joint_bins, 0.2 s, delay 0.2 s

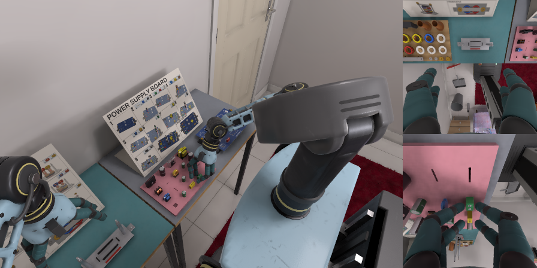R joints 64 68 -90 122 -89 51 45, 368 -137 40, -1 52 -86, -100 -2 0, 17, tips 18 -17 131, 19 17 131, -19 17 131, -19 -17 131. L joints 126 69 -99 116 -67 107 -41, 383 282 319, 0 0 -100, 0 -100 0, 112, tips 19 66 131, 19 -66 131, -19 -66 131, -19 66 131. Torso joints 679. Base. Camera 70 247 814, 41 -55 -73, -79 -61 2

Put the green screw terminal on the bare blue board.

128 128 128 128 128 128 128 0 128 130 128 128 126 128 128 126 128 128 130 128 128 128 128 128 128 128 128 255 128 128 128 128 128 128 128 128 128 128 128 128 128 128 128 128
